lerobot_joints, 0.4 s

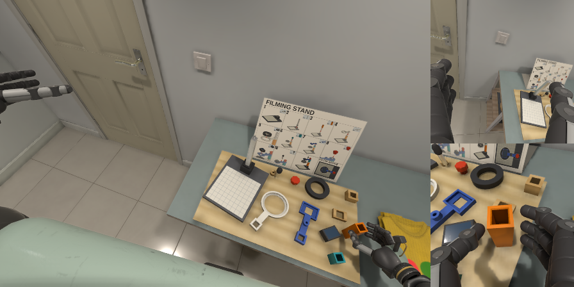R joints -27 32 19 83 -40 8 106, 427 -446 853, 77 32 -55, 38 -92 0, 48, tips 0 -33 145, 23 32 146, 0 33 146, -23 32 146. L joints 45 141 -80 132 19 23 -162, 398 487 1336, 88 -30 -36, -23 -95 23, 126, tips 0 76 145, 23 -74 147, 0 -74 147, -23 -74 147. Torso joints 914. Base. Camera 123 19 1632, 58 15 -80, 25 -97 0
{"right_j1.pos": -27.2, "right_j2.pos": 32.3, "right_j3.pos": 19.1, "right_j4.pos": 83.0, "right_j5.pos": -39.7, "right_j6.pos": 8.4, "right_j7.pos": 105.8, "right_grip.pos": 38, "right_thumb_x.pos": 0.0, "right_thumb_y.pos": -33.1, "right_thumb_z.pos": 144.8, "right_index_x.pos": 23.0, "right_index_y.pos": 32.4, "right_index_z.pos": 146.4, "right_middle_x.pos": 0.0, "right_middle_y.pos": 32.7, "right_middle_z.pos": 146.3, "right_ring_x.pos": -23.0, "right_ring_y.pos": 32.5, "right_ring_z.pos": 146.4, "left_j1.pos": 45.0, "left_j2.pos": 140.5, "left_j3.pos": -80.1, "left_j4.pos": 131.9, "left_j5.pos": 19.3, "left_j6.pos": 23.0, "left_j7.pos": -162.3, "left_grip.pos": 100, "left_thumb_x.pos": 0.0, "left_thumb_y.pos": 75.8, "left_thumb_z.pos": 144.9, "left_index_x.pos": 23.0, "left_index_y.pos": -74.1, "left_index_z.pos": 146.5, "left_middle_x.pos": 0.0, "left_middle_y.pos": -74.1, "left_middle_z.pos": 146.5, "left_ring_x.pos": -23.0, "left_ring_y.pos": -74.1, "left_ring_z.pos": 146.5, "t1.pos": 914.1, "forward.pos": 0.0, "left.pos": 0.0, "turn_left.pos": 0.0}

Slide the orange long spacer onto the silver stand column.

{"right_j1.pos": -25.0, "right_j2.pos": 31.8, "right_j3.pos": 17.3, "right_j4.pos": 80.2, "right_j5.pos": -38.9, "right_j6.pos": 8.4, "right_j7.pos": 104.5, "right_grip.pos": 30, "right_thumb_x.pos": 0.0, "right_thumb_y.pos": -27.8, "right_thumb_z.pos": 144.4, "right_index_x.pos": 23.0, "right_index_y.pos": 27.7, "right_index_z.pos": 146.5, "right_middle_x.pos": 0.0, "right_middle_y.pos": 28.1, "right_middle_z.pos": 146.5, "right_ring_x.pos": -23.0, "right_ring_y.pos": 27.9, "right_ring_z.pos": 146.5, "left_j1.pos": 45.0, "left_j2.pos": 140.5, "left_j3.pos": -80.1, "left_j4.pos": 131.9, "left_j5.pos": 19.3, "left_j6.pos": 23.0, "left_j7.pos": -162.4, "left_grip.pos": 100, "left_thumb_x.pos": 0.0, "left_thumb_y.pos": 75.8, "left_thumb_z.pos": 144.9, "left_index_x.pos": 23.0, "left_index_y.pos": -74.1, "left_index_z.pos": 146.5, "left_middle_x.pos": 0.0, "left_middle_y.pos": -74.1, "left_middle_z.pos": 146.5, "left_ring_x.pos": -23.0, "left_ring_y.pos": -74.1, "left_ring_z.pos": 146.5, "t1.pos": 914.2, "forward.pos": 0.0, "left.pos": 0.0, "turn_left.pos": 0.0}
